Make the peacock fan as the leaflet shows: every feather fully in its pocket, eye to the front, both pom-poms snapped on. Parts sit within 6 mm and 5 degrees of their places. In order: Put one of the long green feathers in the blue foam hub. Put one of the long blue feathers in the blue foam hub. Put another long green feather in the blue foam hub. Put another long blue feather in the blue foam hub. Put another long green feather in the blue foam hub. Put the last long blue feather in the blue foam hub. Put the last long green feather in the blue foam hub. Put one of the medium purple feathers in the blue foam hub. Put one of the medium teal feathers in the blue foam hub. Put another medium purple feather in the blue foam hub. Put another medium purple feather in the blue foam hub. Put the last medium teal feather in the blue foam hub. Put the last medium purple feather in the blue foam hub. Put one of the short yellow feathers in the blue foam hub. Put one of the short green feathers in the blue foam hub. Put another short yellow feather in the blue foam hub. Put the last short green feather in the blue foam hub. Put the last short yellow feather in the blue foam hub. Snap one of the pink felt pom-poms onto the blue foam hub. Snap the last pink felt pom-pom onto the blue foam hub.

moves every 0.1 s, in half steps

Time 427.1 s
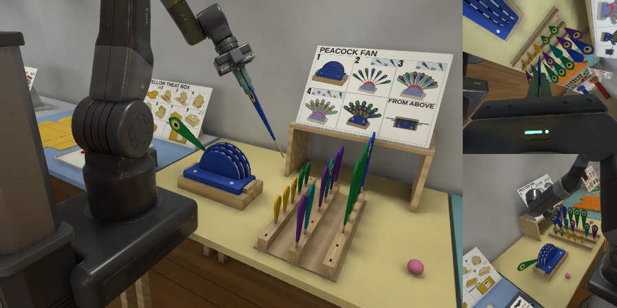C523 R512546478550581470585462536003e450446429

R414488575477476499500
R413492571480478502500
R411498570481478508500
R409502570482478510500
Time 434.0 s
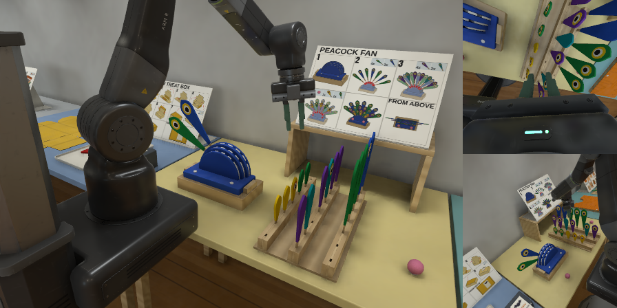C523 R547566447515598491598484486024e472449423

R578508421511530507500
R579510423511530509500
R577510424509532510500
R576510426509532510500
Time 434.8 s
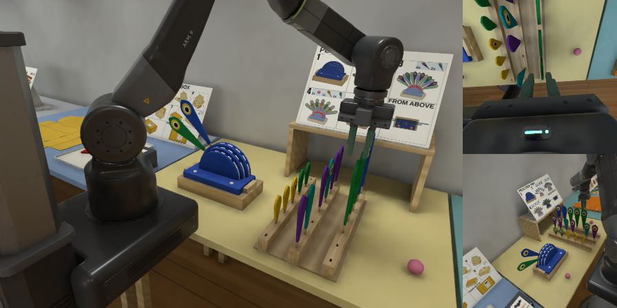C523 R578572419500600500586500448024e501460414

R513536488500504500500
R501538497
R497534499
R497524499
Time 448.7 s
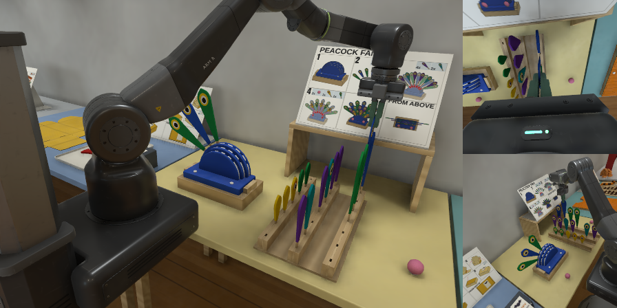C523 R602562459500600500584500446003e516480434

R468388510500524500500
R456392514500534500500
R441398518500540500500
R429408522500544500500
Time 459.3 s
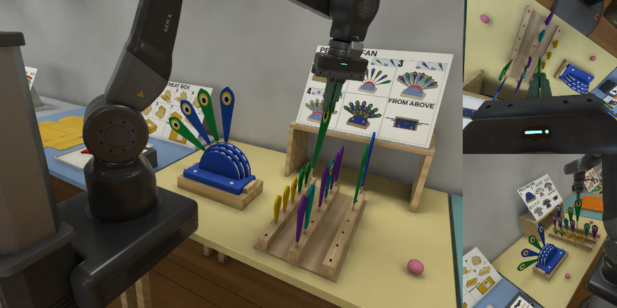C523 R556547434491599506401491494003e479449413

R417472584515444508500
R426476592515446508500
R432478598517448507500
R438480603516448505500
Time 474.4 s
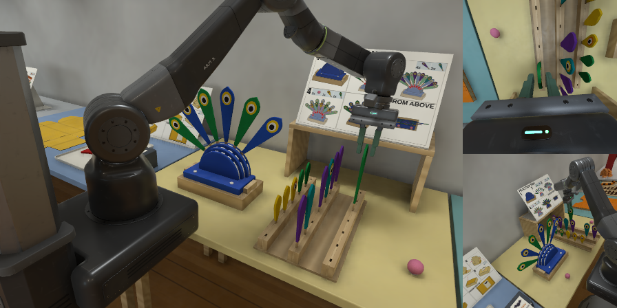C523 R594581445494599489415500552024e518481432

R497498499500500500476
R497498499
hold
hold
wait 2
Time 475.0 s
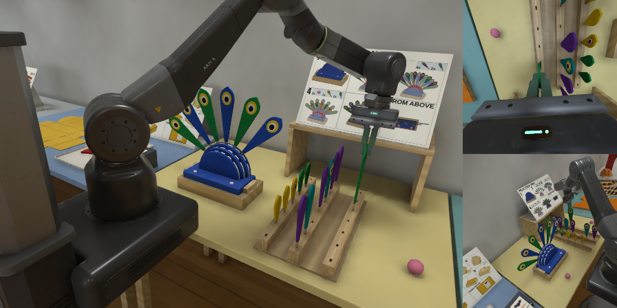C523 R594581445494599489415500552004e518481432

hold
hold
R498484501
R498462501
R496444499
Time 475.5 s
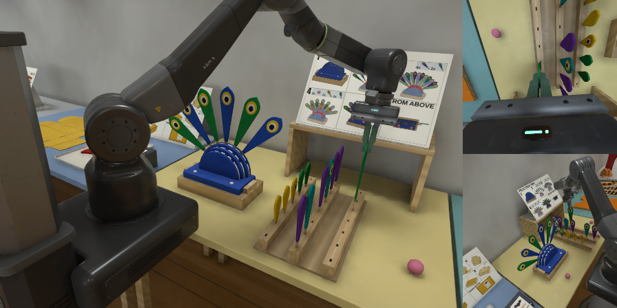C523 R595577445494599489415500552003e517480432

R496438499
R491442484501496502500
R482450462503486503500
R468456437507472508500
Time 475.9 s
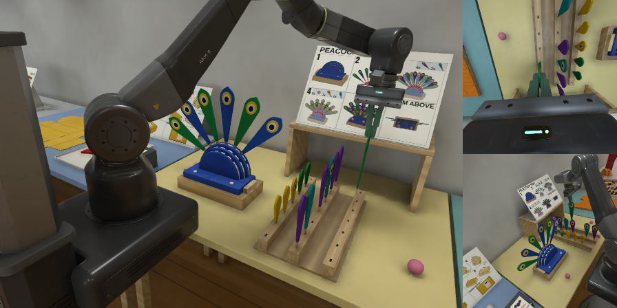C523 R593566441493599490412499548003e512474428

R456458419513460515500
R450462419521452521500
R447466431527450525500
R448472453529450527500
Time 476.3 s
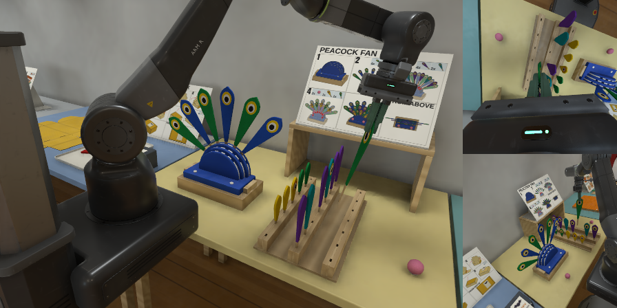C523 R583557425481598500403481515003e508466417

R453478477533452525500
R457486503537452524500
R463496528540454521500
R469508549541456519500
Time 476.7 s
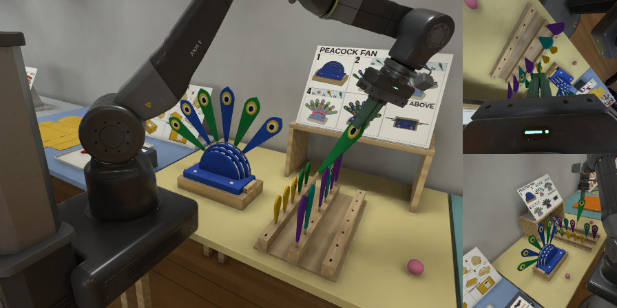C523 R574555425462591515410467473003e510467412

R470520566543456516500
R472534578546458513500
R472544586550460512500
R472554584552464511500
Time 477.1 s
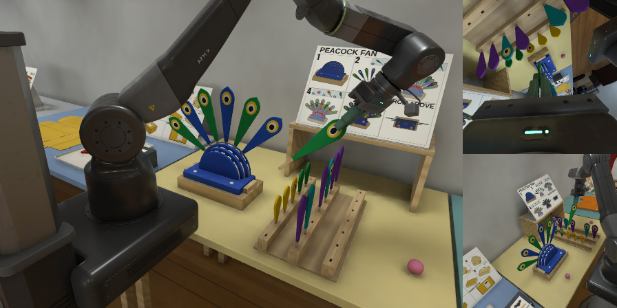C523 R569562441445578529428474436003e517474417

R470562580551466509500
R469562568546472507500
R465558555537480503500
R466546540526488502500
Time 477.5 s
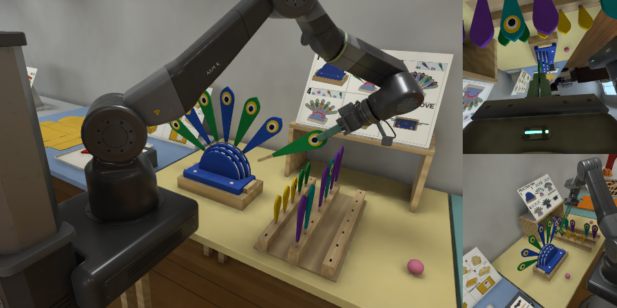C523 R562575456433563540445495416003e524484422

R470530526513494500500
R481514514
R489504505
R496500499500500500500
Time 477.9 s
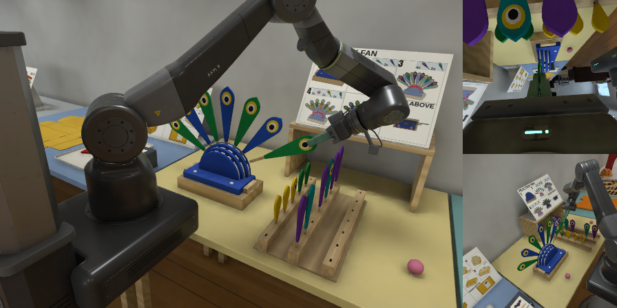C523 R558580460432560542448500415003e525486425

R497498499
hold
R494500502502500499500
R487502506
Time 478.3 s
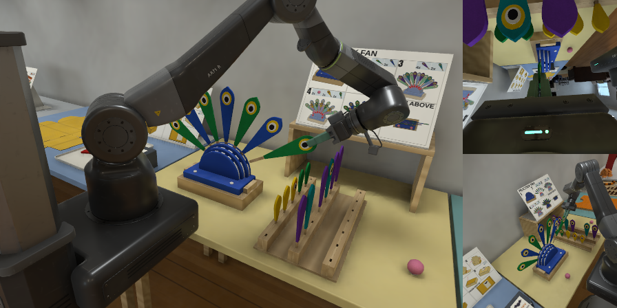C523 R558580460432560542448500415003e525486424

R481506508502500499500
R480508510
R480510510
R475514514
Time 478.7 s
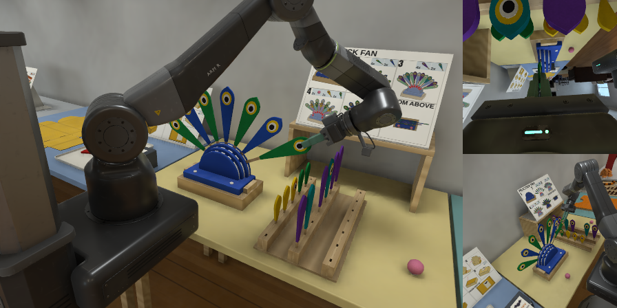C523 R554582462432560542448501415003e524485426

R469516516
R468518518
R468518518
R471516515
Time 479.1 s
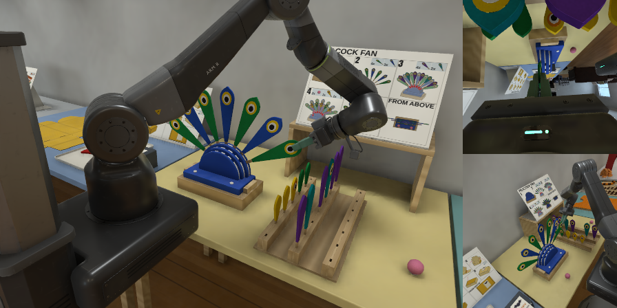C523 R548586466432560542448501415003e522484429

R482510510
R490502503
hold
hold
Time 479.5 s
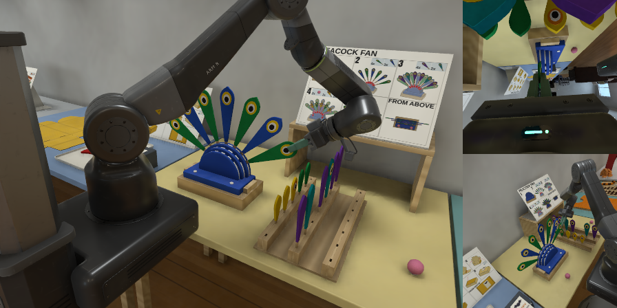C523 R546587467432560543448501415003e522484429

R496500501
R496500501500500500512
hold
hold
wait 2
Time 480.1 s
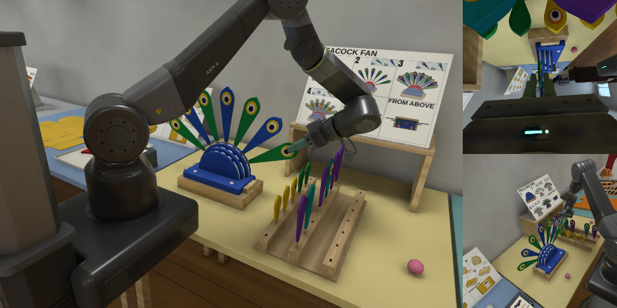C523 R546587467432560542448501415015e522484430

hold
R506492494
R524480482
R530474470503496495500
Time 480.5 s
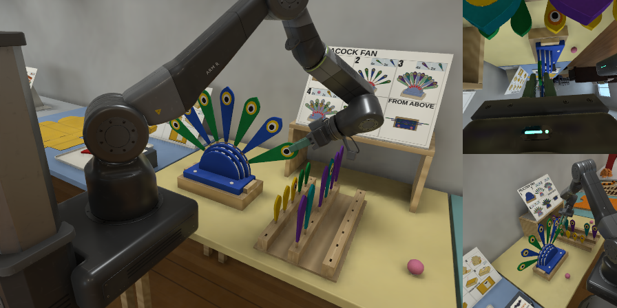C523 R548586466432560542448501415015e522484428

R526476456505490484500
R513480448508480472500
R499486442513470460500
R491494436513464454500
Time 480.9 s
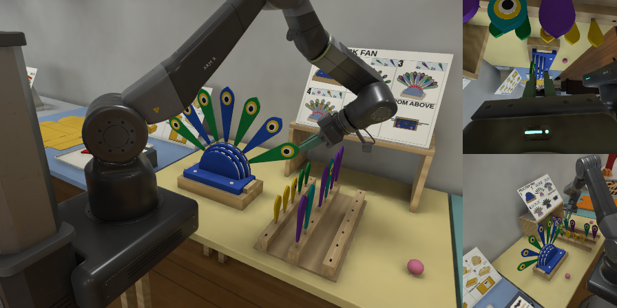C523 R552582455439570538462516409015e519478423

R486496433511460453500
R483498432509458453509
R483500430507456456500
R484500428506454458500
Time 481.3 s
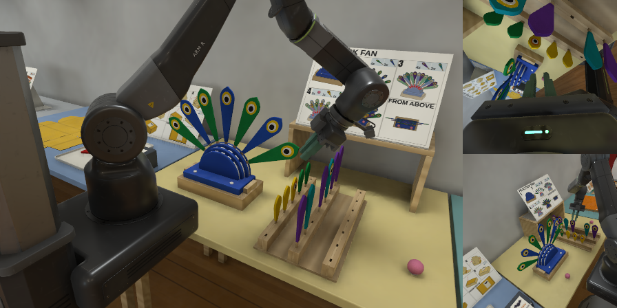C523 R549582440456585528500531405015e508467418

R486500427502452460500
R486502427498450461500
R484502428496450461500
R486504427494448462500
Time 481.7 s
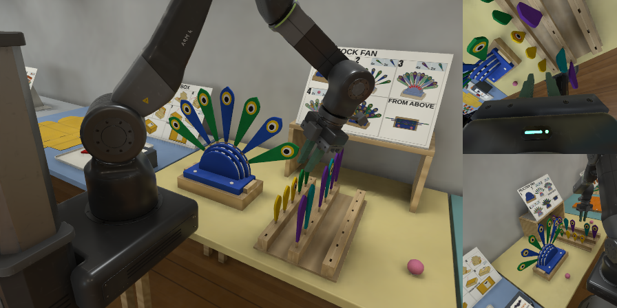C523 R547582424475595516543525413024e498458413

R486506427491448465500
R487510431489448470500
R489514436487450473500
R490522449490458480500
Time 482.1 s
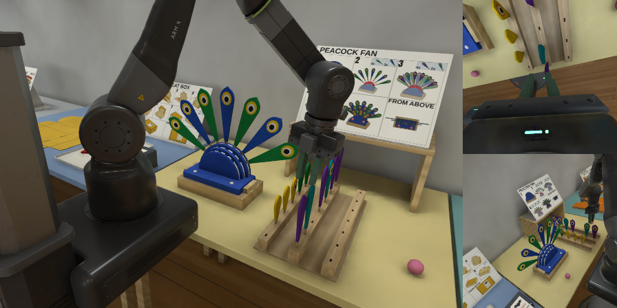C523 R545585409495600503577506436024e491453409

R491536463494472487500
R493542479496484495500
R495538491
R497526499
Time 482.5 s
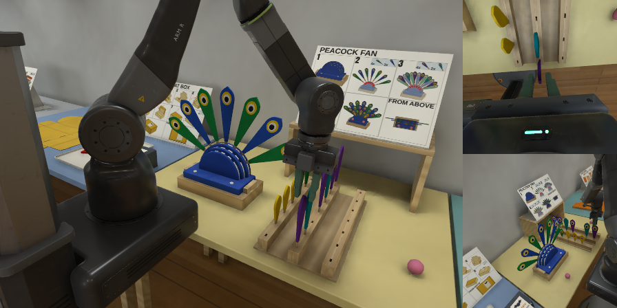C523 R544593403500600500585500448024e495456409

hold
hold
hold
hold
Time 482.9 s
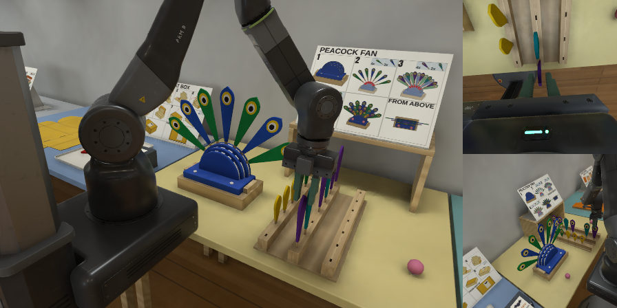C523 R544594403500600500585500448024e496457410

R498500501502500499476
hold
R498498501499500498500
hold
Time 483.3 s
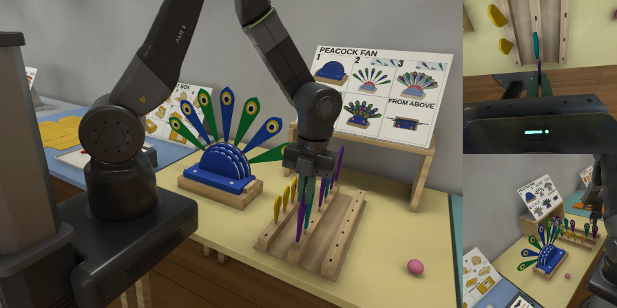C523 R544594404500600500585500448004e496457409

hold
hold
R497486499
R498464501
R496446501
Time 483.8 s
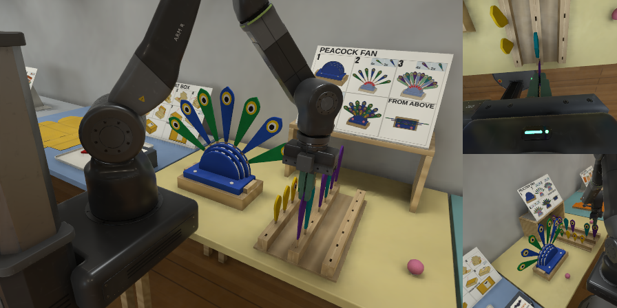C523 R544591404500600500585500448003e493455409

R496442501
R490448507500498500500
R475460520497492499500
R451472538494484494500
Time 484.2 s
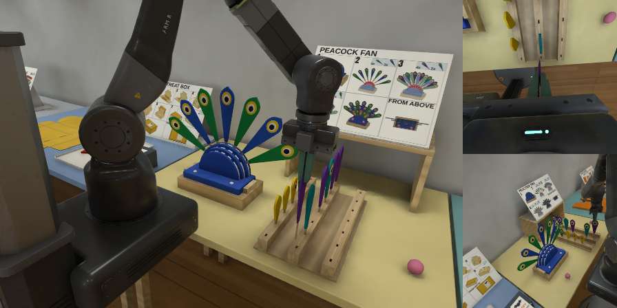C523 R541580406501600499586499450003e483449408

R432478557490474486500
R420480567489468485500
R416482568487466485500
R416486568485466486500
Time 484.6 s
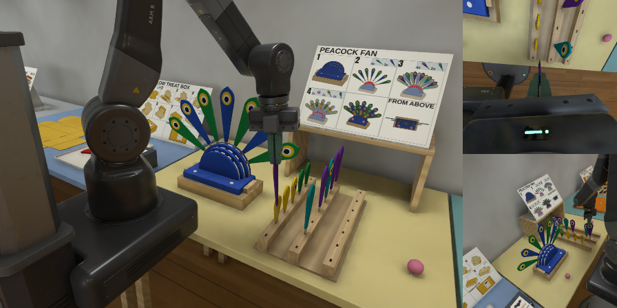C523 R525576419513599492594485471003e464444411

R417486570486468488500
R417484572486470490500
R417484572486470490500
R417484572484470490500
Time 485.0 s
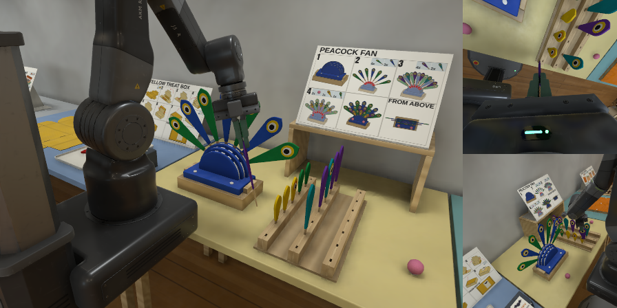C523 R507572434525596485596474496003e451442410

R418484574482472491500
R421484577481472491500
R424484578481472493500
R427484581479472494500
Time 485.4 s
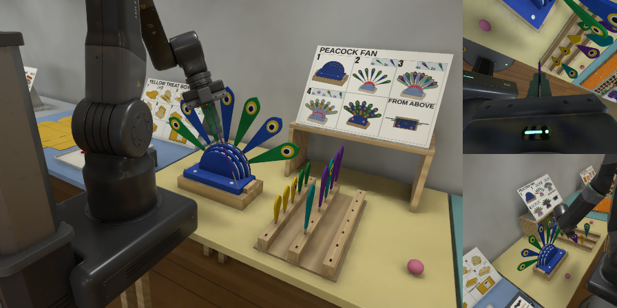C523 R490569450537590478592467521003e445442414

R427486583477474494500
R428490585477474494500
R433492588475474495500
R436494591475474495500
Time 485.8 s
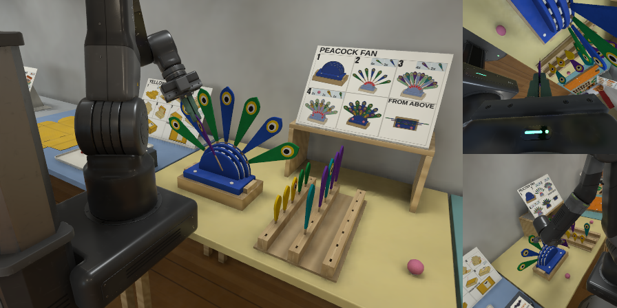C523 R474566468547584472584468544003e438445428

R439498592475476493500
R443500593473476494500
R446504596472476496500
R450510597472476496500
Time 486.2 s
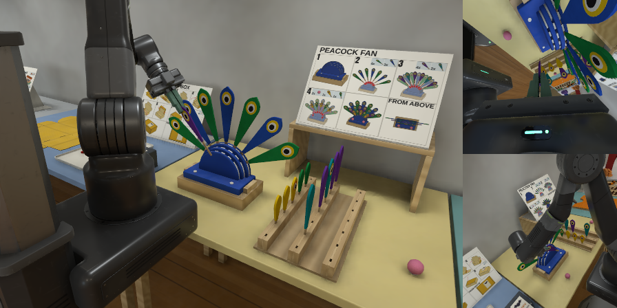C523 R461566489556575465572476565003e429454448

R454514596472476496500
R458520595472476498500
R463526591473478502500
R473530582478480503500
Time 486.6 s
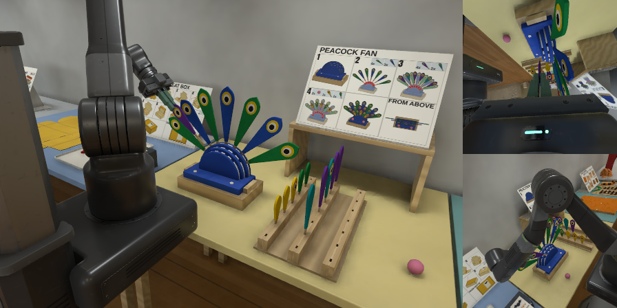C523 R451570510564566460559491580003e420469467

R483532566483484505500
R496530541491490505500
R509526516497496503500
R510516499
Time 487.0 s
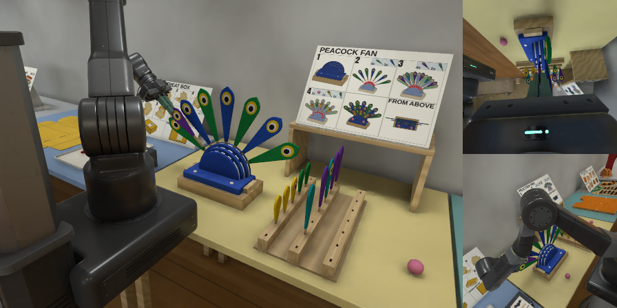C523 R449577520565564459553500585003e417479476

R505506496
hold
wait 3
R503498495
R505500494
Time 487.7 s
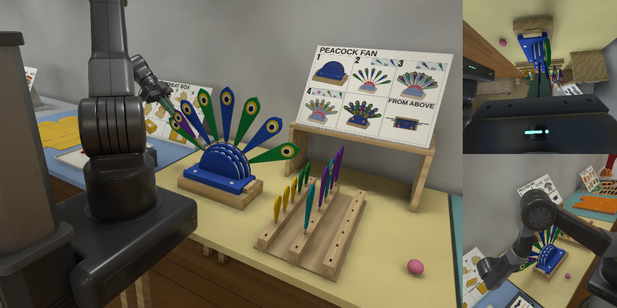C523 R450578520565564460553500585003e418479476

hold
hold
hold
R506502492500498500500
R513508488501498502500
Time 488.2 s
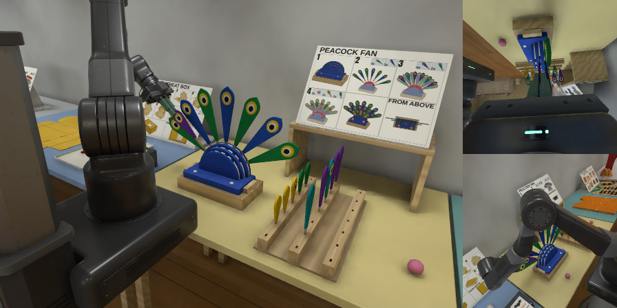C523 R451578520565564460552500585003e418479476

R517512486501498502500
R519514486
R522522485
R528526481
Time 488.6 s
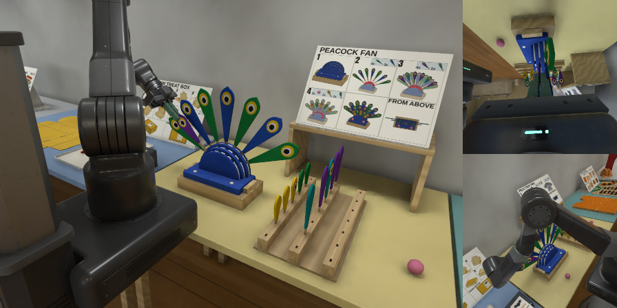C523 R455582517565565461552500586003e420478476

R530524480
R522520483
R513510488
R505502494
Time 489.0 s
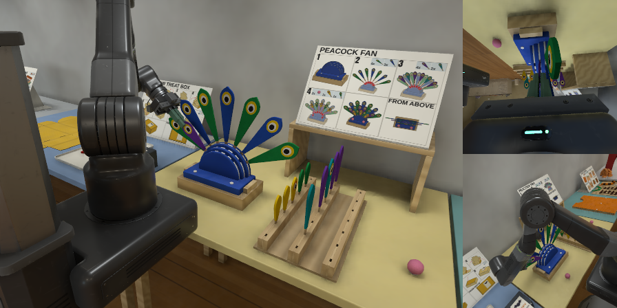C523 R460587514565565461552500586003e422479478

hold
hold
R501500497500500500512
hold
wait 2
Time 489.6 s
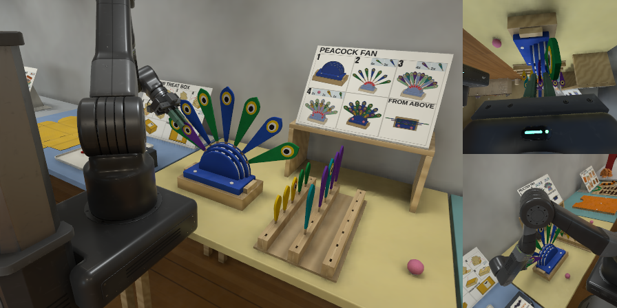C523 R460587514565565460552500586015e422479478

hold
hold
R492490502
R480478508
R472470498503500503500
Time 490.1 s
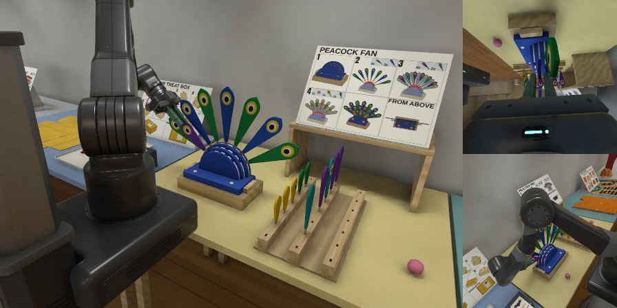C523 R458585515565565461552500586015e421479477

R471472475506502506500
R483478445513506509500
R501486416524516509500
R524492401532526509500
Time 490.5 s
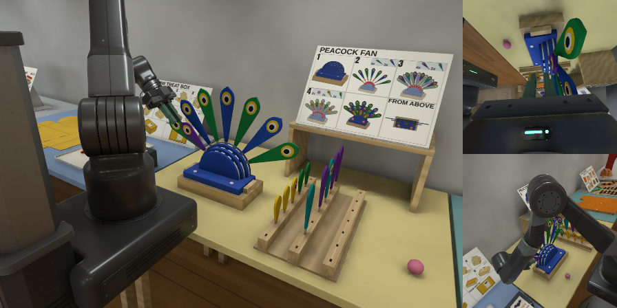C523 R454581505559572464556494582015e422468466

R542496399536532508500
R555498406533534506500
R565500413531534505500
R574502423529532506500
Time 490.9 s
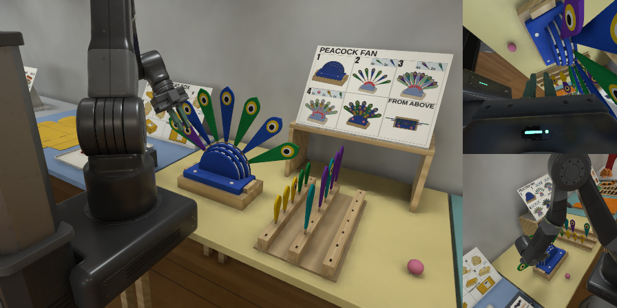C523 R466580484547583471575479562015e432456451

R582502426526530504500
R586502432523530506509
R589500435521530506500
R592500438521530506500
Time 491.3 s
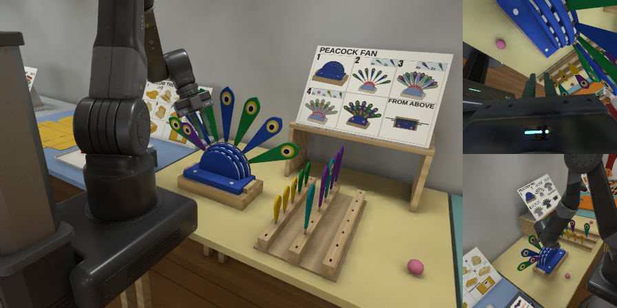C523 R484581470537590477588474539024e445450440

R592500440519528507500
R593502442518528505500
R594502444516528505500
R593500442514528506500
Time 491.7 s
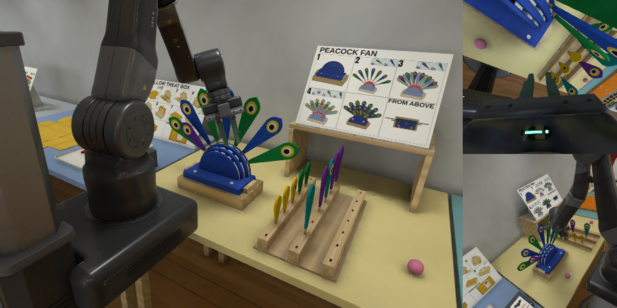C523 R505582457527595483596475515024e457448432

R592500440515528508500
R590502439515528508500
R590504439513528509500
R587504435513530509500
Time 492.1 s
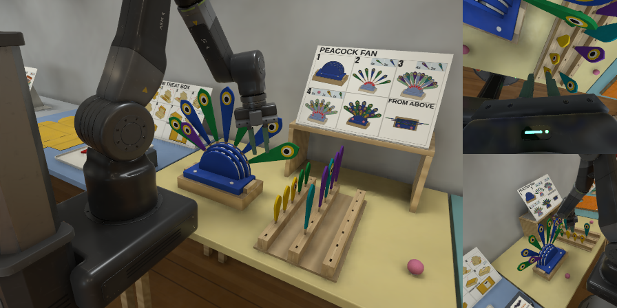C523 R524582444517598490598482491024e469449426

R586504432513532509500
R583506428512534511500
R578510426510536514500
R568514429510534512500
